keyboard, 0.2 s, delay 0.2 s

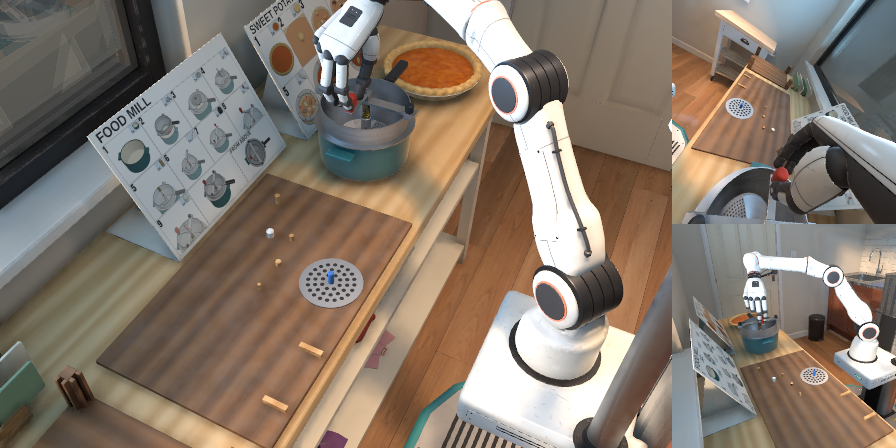R 26 785 1175, 0 100 1, -72 1 -69, 21, tips 22 46 177, 34 87 178, 9 89 179, -14 61 79, -31 59 72. Camera 999, -1 70 71, 100 1 0

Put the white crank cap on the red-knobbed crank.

> r3 z4 thumb 0 -2 0 index 0 2 0 middle 0 1 0 little 0 0 1
